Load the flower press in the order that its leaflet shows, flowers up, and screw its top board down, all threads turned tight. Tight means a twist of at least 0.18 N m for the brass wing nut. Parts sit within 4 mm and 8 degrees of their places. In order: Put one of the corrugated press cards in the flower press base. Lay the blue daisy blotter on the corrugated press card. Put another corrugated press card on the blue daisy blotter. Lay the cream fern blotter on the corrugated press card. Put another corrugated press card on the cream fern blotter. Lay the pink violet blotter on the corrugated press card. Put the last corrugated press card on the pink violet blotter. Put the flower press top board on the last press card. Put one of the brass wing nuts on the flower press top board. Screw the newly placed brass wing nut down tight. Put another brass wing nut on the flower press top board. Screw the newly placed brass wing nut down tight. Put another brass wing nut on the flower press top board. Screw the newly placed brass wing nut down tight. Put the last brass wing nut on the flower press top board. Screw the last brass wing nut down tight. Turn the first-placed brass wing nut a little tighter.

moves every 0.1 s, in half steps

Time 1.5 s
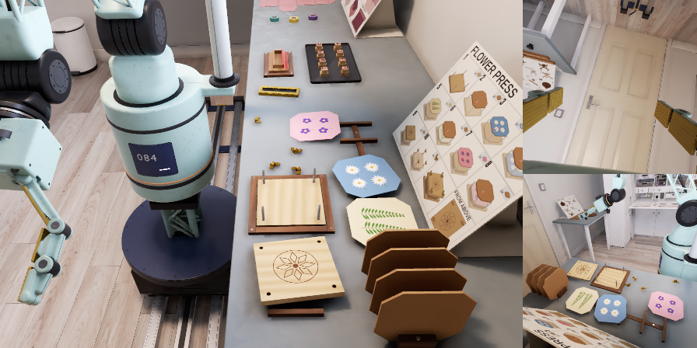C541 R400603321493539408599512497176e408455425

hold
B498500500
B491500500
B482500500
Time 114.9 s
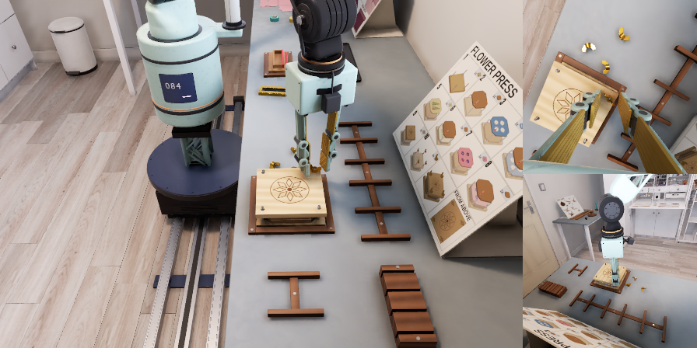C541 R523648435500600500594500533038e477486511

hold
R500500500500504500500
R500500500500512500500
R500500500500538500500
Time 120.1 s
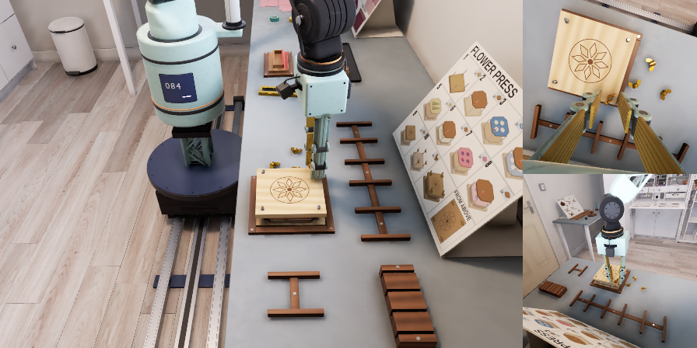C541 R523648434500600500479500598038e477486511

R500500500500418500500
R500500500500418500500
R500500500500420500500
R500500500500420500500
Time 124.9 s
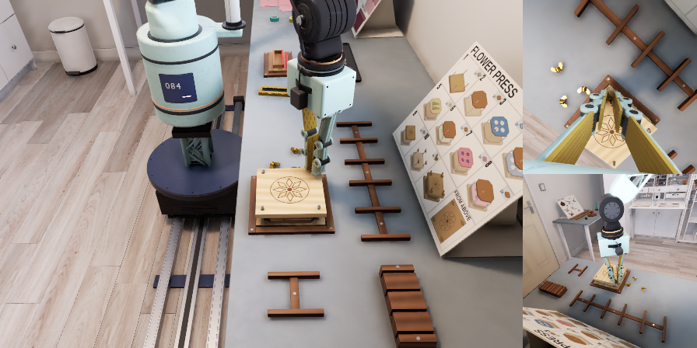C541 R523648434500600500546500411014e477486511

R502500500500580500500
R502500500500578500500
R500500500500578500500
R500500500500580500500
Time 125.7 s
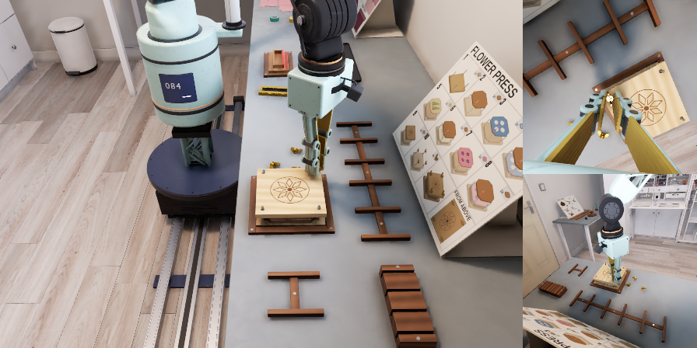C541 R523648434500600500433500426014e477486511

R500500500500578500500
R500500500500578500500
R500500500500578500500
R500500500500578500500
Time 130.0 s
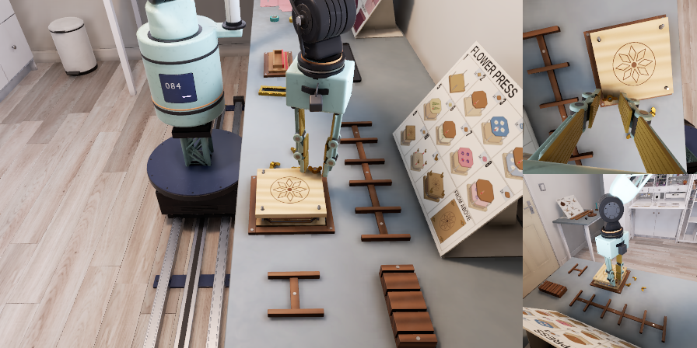C541 R523648434500600500406500534039e477486511

R500500500500420500500
R500500500500420500500
R500500500500420500500
R500500500500422500500
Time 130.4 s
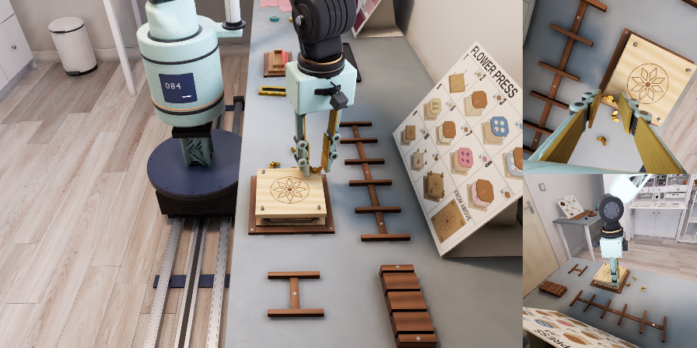C541 R523648434500600500404500474039e477486511

R500500500500438500500
R500500500500472500500
R500500500500494500500
hold
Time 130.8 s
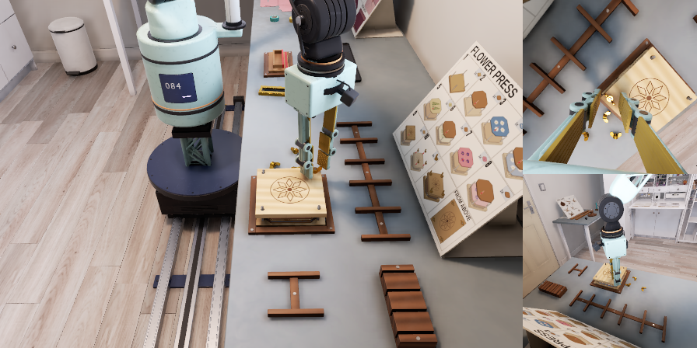C541 R523648434500600500419500441039e477486511

hold
R499490504497490507503
R498480509497478515500
R499474515496472519500
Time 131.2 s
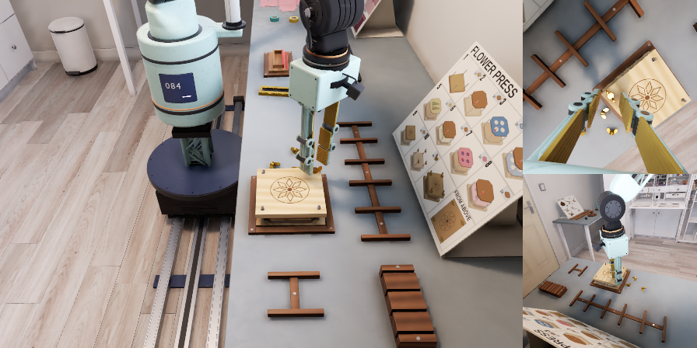C541 R523646435496600499424496435042e479485513

R497476515496470521500
R498476519497468523500
R498478521497468525500
R499482525495468526500
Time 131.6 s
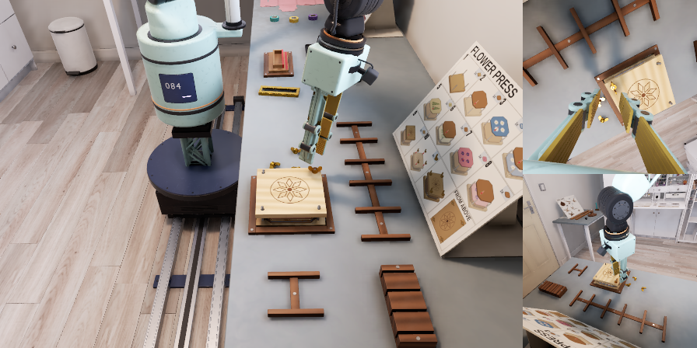C541 R523641440480598493446483418042e484483519

R497484527495468524500
R498490531497468523500
R498494531497468525500
R498498531497468525500
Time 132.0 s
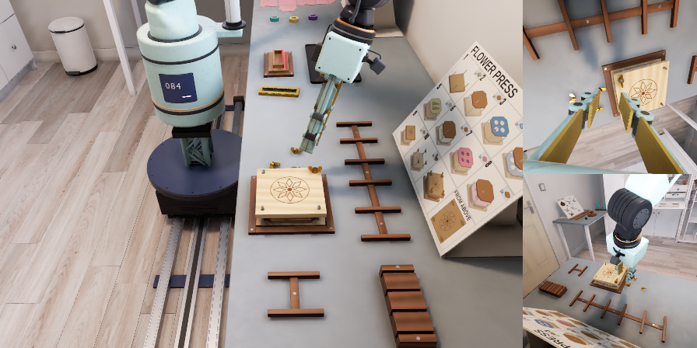C541 R522639445469594484467474409042e491481526

R498500531497468525500
R496502531497470525500
R498506531497470523500
R498506531497468523500
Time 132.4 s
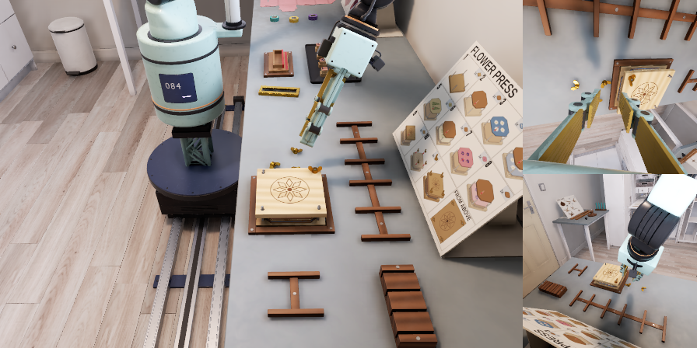C541 R521639453458586472498468405042e498481533

R498508531497468523500
R498508531497470523500
R498510529497470523500
R498512529497468523500
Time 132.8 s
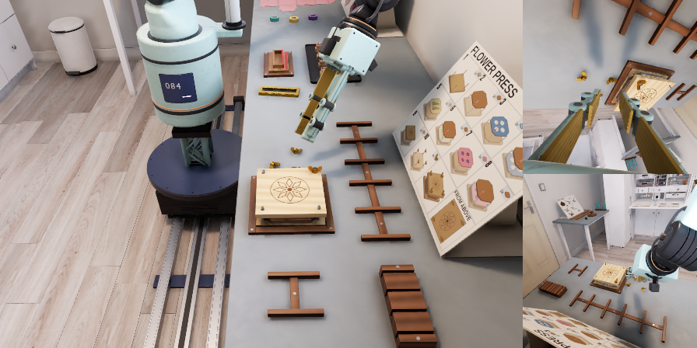C541 R521641459453578459526468409042e504482539

R498512529497468523500
R498512529498468523500
R499514527498470523500
R499514527498470523500
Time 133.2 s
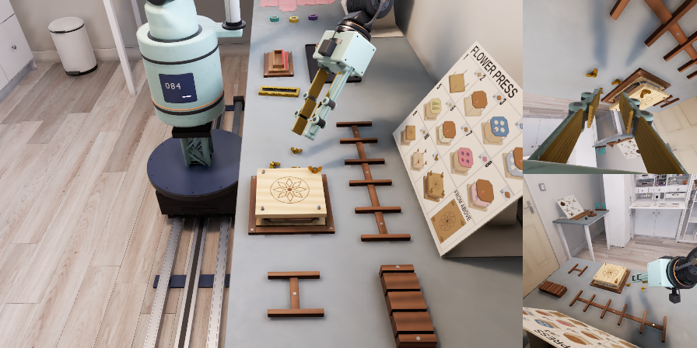C541 R520644465452569446553473419042e511484545

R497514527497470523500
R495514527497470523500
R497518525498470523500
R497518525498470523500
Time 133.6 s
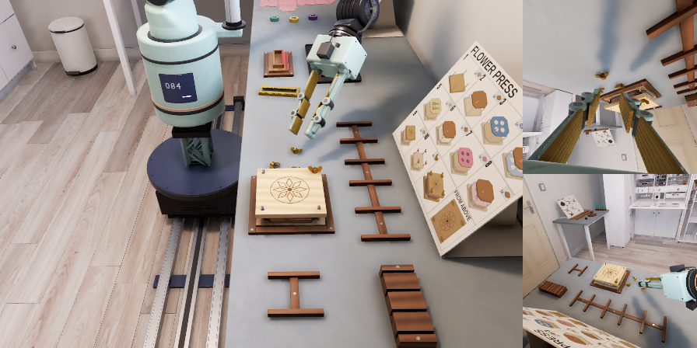C541 R520648471456560433574482435042e518487550

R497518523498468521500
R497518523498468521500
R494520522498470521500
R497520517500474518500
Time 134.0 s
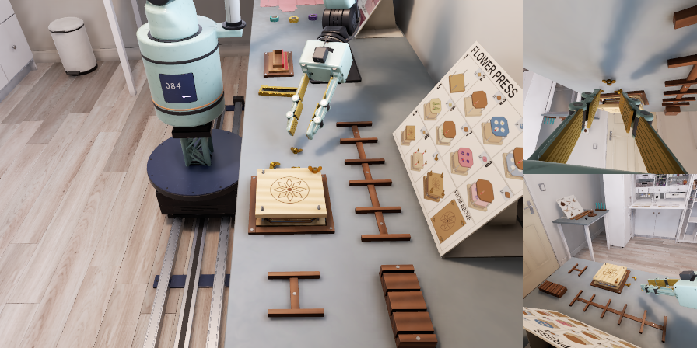C541 R519652476464552423589494455042e525492554

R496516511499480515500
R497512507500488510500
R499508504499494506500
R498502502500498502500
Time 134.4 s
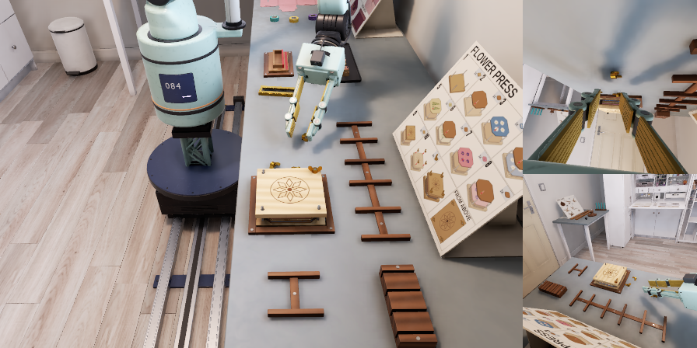C541 R518654477468550419593500463042e529495554

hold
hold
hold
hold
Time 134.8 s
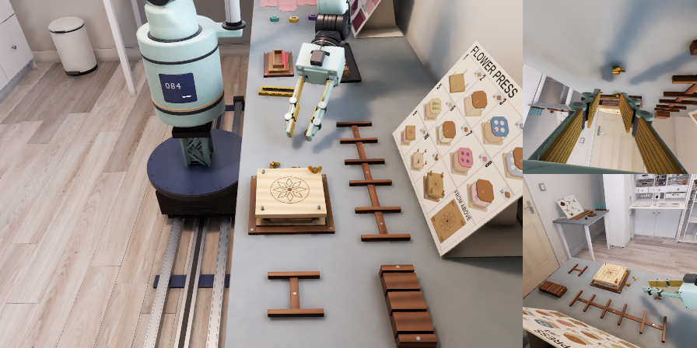C541 R518654477468550420593500463042e528495554

R500494500512498500500
R498488502525498501500
R496484503533496500500
R503484504536494499500
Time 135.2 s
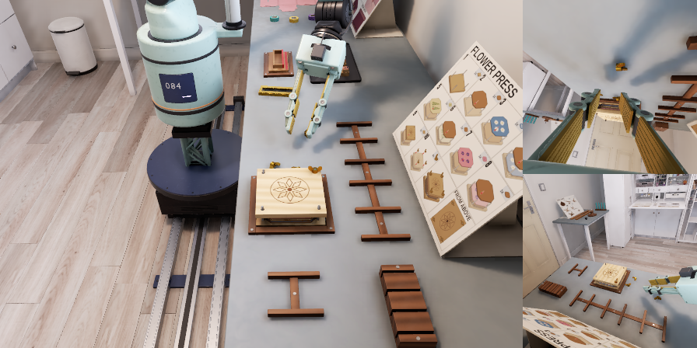C541 R518652478469563428594507466042e520486554

R501480506538494498500
R504482507538492496500
R504484507538492494500
R506484511537492492484
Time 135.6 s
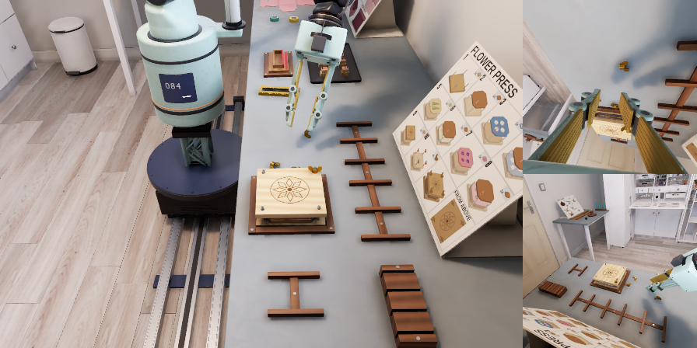C541 R519648479474580446596514474042e504473553

R509488514537490490500
R509494514534490489500
R511500514532490487500
R509506514530490488500
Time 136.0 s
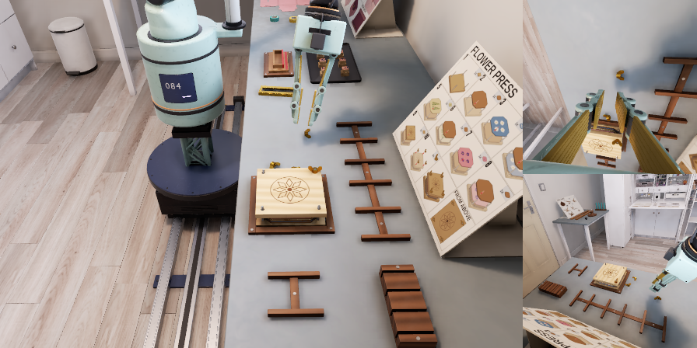C541 R521647482481591462598513483026e493467551

R509508514528490488500
R509512513528490488500
R506514511526490489500
R506516507524490489500
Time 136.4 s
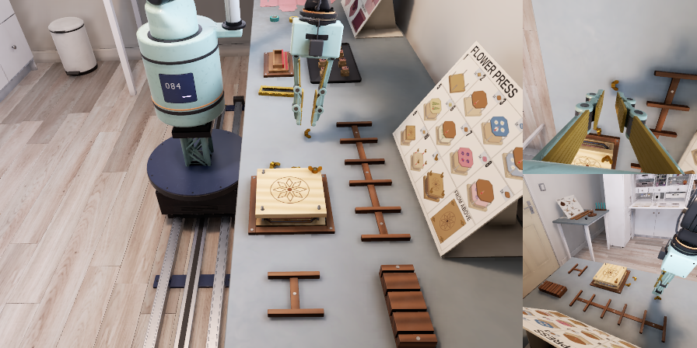C541 R523649485491598480599508493026e487466546

R504516507522490489500
R504516507522490489500
R503514505522492489500
R503512504519494492500
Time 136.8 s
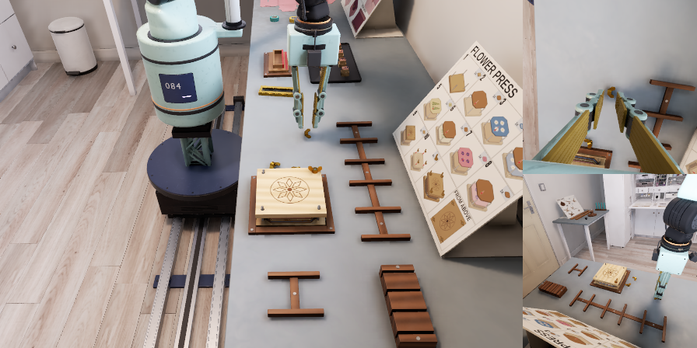C541 R524652487498600494600502501026e483468539

R502508502513496495500
R502506502509498496500
hold
hold
